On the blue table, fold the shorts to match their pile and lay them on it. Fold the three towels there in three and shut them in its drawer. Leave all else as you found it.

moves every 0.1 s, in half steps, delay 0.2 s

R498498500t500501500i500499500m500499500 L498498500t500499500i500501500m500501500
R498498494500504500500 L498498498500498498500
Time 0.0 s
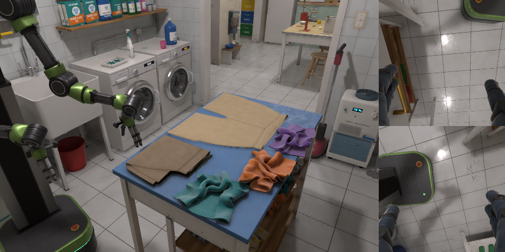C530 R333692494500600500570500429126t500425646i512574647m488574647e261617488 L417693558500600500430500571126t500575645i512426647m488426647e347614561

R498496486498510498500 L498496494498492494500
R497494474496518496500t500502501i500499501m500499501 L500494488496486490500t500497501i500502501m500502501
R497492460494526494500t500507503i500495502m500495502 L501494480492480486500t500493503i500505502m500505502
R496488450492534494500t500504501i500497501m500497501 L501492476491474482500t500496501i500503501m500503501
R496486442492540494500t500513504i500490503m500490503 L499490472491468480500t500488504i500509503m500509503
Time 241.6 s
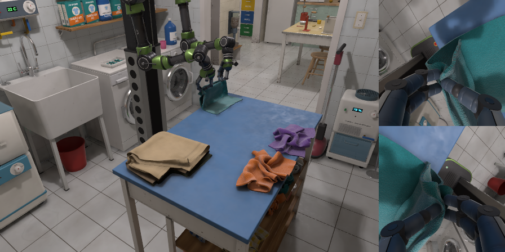C530 R516660640474595518403474495001t500491641i512511645m488508644e434619659 L548660678474595517533525409000t500507641i512491644m488494644e496619744

R524490478 L531486485
R531490474498502501500 L538488481
R535494470498504501500 L543492477
R538498466 L543498475502498499500
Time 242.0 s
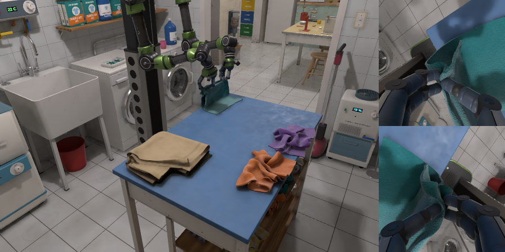C530 R519658638474595517403474496001t500491641i512511645m488508644e437619658 L551658676474595517533526409000t500507641i512491644m488494644e499618742

R539504465500504503500 L545504474502496499500t500478487
R538510464 L545510474
R538516464500504503500 L547514472503496500500
R536518465 L545518474503496500500
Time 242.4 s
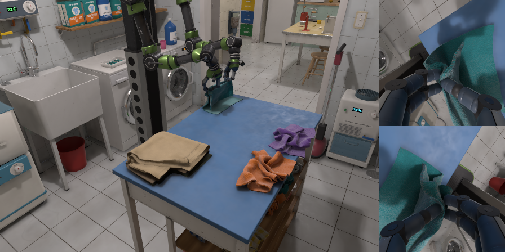C530 R527659632473595518404473498001t500491641i512511645m488508644e446617654 L559659670474595518534526410000t500507641i512491644m488494644e506616735

R535520466498504504500 L542520473503496500500
R533522467 L540522477503496500500
R532526468498504504500 L538524478
R529530468500504503500m500483491 L537528479503496500500
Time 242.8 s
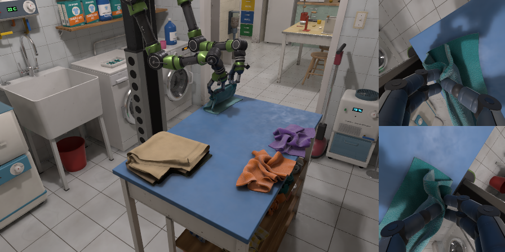C530 R533662627472594519404471500001t500491641i512511645m488508644e453615650 L566662665472594518536528411000t500507641i512491644m488494644e512613730

R527534469500506503500 L535532480
R527536469500506503500 L533536482504496499500
R525540473498506504500 L532538483504496499500
R523540474498504504500 L530540484
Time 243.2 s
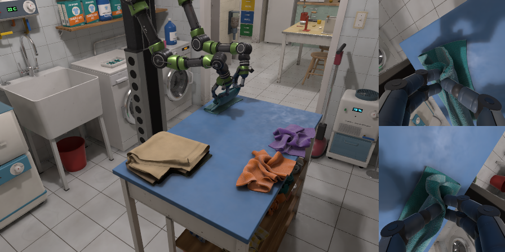C530 R538667623471594520405470502001t500491641i512511645m488508644e458613648 L571667662471594519537529412000t500507641i512491644m488494644e516611726

R520542476501502504500 L529540485503498500500
R518544477 L526544489
R515544480501500502500 L525544490504500502500
R512544482500500503500t500523487 L521544492
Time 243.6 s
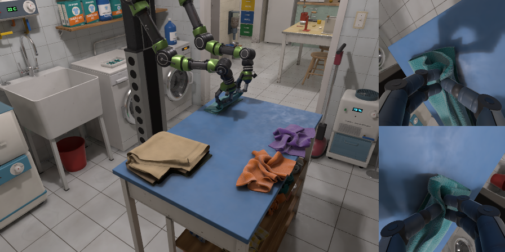C530 R543675619468593521406467504001t500491641i512511645m488508644e465608644 L575674658469593520538532413000t500507641i512491644m488494644e523607721

R507540483500500503500 L518538495503500500500
R504532485500500503500 L513532498
R502524489 L510522500500500500500
R499514491 L505514504
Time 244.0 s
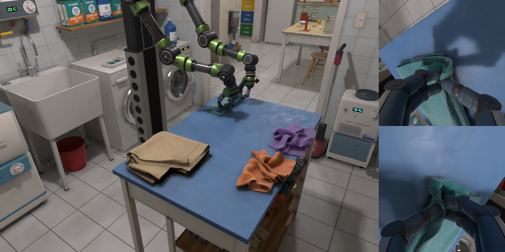C530 R546682617467592522406465504001t500491641i512511645m488508644e470605641 L578681656468592522537533414000t500507641i512491644m488494644e527602716

hold
hold
hold
hold
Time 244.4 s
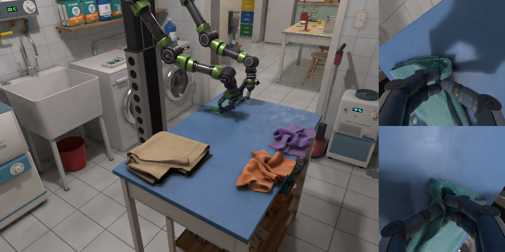C530 R546684616467592522406465504001t500491641i512511645m488508644e472604640 L578683655467592521537533413000t500507641i512491644m488494644e529601715

hold
Lt500479488i500519491m500516492
R495500496 L503500505t500481490i500517492m500514493
R496498498t500520490i500482492m500485493 Lt500484492i500514494m500512494
R498498497t500516493i500485494m500488495 L504498502502500499500t500489496i500510496m500507497
Rt500515493i500487494m500490495 L504498502t500491497i500508497m500505498
R499498496t500510496i500491496m500493497 L503498500t500495499i500505498m500502499
R502500496t500498501i500500499m500503500 L504500499t500504502i500498500m500495501
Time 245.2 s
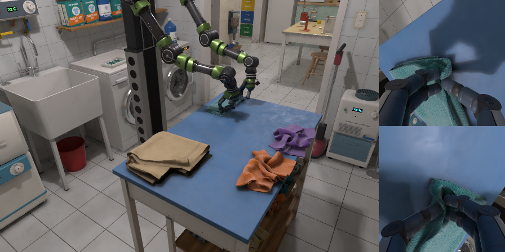C530 R546684616467592522406465504001t500491641i512511645m488509644e472604640 L579683655467592521537533413000t500507641i512490645m488493644e529601715

R504498495t500490504i500506501m500509502 L504498499t500511503i500492501m500490502
R505498497t500488504i500508502m500510502 L505498497t500511503i500493501
R505496497t500487503i500511502m500510502 L504498495t500514502i500491501m500490501
R508496497t500494501i500506501m500505501 L504498492t500506501i500495501m500495501
